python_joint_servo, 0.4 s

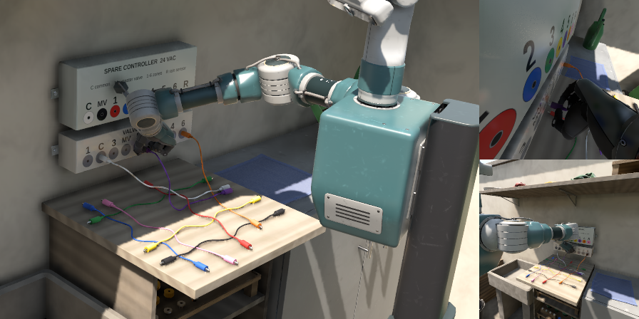R joints 86 30 -104 67 52 -93 156, 693 -280 101, 43 -12 -90, -26 -96 1, 1, tips 18 36 105, 18 58 108, 7 45 62, -10 43 55, -22 42 50. Torso joints 726. Base. Camera -290 1286 864, 39 -84 -38, -89 -45 9
arm.servo_j([1.498, 0.523, -1.815, 1.166, 0.908, -1.625, 2.724])
arm.gripper.move(0.001)
arm.move_thumb(0.018, 0.036, 0.105)
arm.move_index(0.018, 0.058, 0.108)
arm.move_middle(0.007, 0.045, 0.062)
arm.move_ring(-0.010, 0.043, 0.055)
arm.move_little(-0.022, 0.042, 0.050)
torso.move(0.726)
base.move(0.000, 0.000, 0.000)

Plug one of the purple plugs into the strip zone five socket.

arm.servo_j([1.494, 0.514, -1.812, 1.141, 0.900, -1.610, 2.718])
arm.gripper.move(0.000)
arm.move_thumb(0.019, 0.043, 0.102)
arm.move_index(0.020, 0.050, 0.104)
arm.move_ring(-0.010, 0.044, 0.055)
arm.move_little(-0.021, 0.042, 0.050)
